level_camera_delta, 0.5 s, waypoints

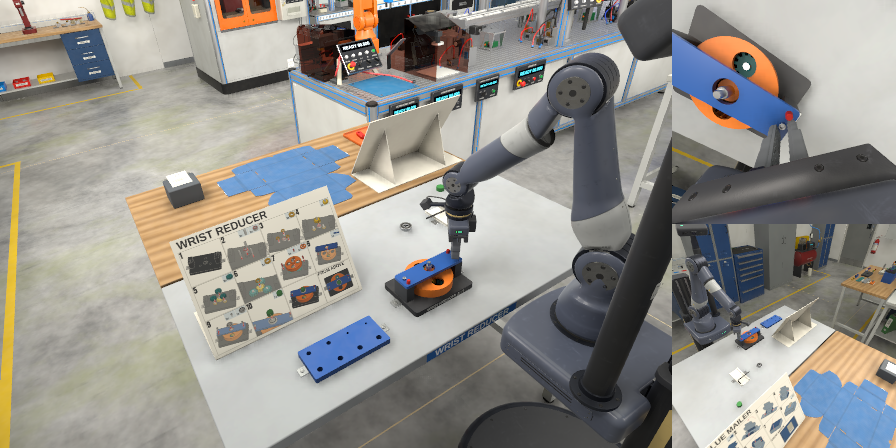R 262 750 940, 1 100 0, 17 0 99, 14. Base. Camera 834, -4 56 83, 100 8 0

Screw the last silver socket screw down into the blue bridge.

R495500494501620500486
